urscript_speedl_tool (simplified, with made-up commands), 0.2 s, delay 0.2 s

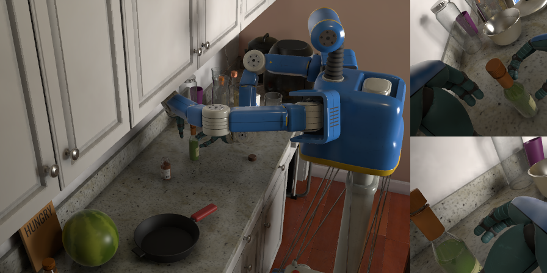R -24 1105 1978, -90 40 -18, -19 1 98, 63, tips 14 7 124, 21 86 125, 4 84 125. L -104 1014 1905, 11 99 1, 5 0 -100, 62, tips 15 -9 124, 21 -85 125, 4 -85 125. Camera 1194, 0 48 88, 100 0 0

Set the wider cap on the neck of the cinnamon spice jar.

right: speedl(in_tool([-0.119, -0.058, -0.175, 0.31, -1.08, -0.28]), a=5)
right: rq_move(89)
right: set_thumb([0.000, 0.008, -0.001])
right: set_index([0.000, 0.000, 0.000])
right: set_middle([0.000, 0.000, 0.000])
left: speedl(in_tool([-0.087, 0.201, 0.000, 0.40, 0.93, -0.89]), a=5)
left: rq_move(92)
left: set_thumb([0.000, 0.000, 0.000])
left: set_index([0.000, 0.000, 0.000])
left: set_middle([0.000, 0.000, 0.000])
